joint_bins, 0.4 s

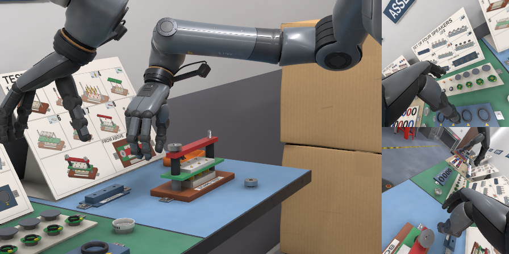R joints 12 44 -6 90 79 -81 -64, 528 -338 115, -1 0 -100, 31 95 0, 37, tips 16 23 123, 26 76 125, 6 76 125, -13 40 66. L joints 83 35 -85 82 -126 63 -104, 607 -29 215, 0 0 -100, -100 1 0, 96, tips 17 13 122, 29 -106 123, 6 -107 125, -18 -107 121. Torso joints 777. Camera 182 862 419, 21 -96 -20, -98 -21 -3

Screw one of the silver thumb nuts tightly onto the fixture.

108 139 145 133 140 123 114 100 128 130 128 128 125 128 128 126 128 128 128 128 128 127 128 126 128 128 127 255 128 128 128 128 128 128 128 128 128 128 128 128 128
